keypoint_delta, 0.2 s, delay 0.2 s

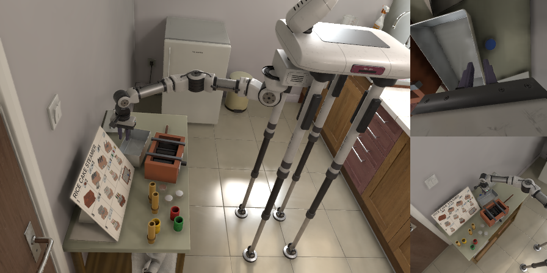R -280 1022 1208, 0 100 0, -99 0 12, 22. Base. Camera 1113, 8 62 78, 99 -12 0

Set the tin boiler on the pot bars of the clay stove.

R500534500500500500500500500 B500500500
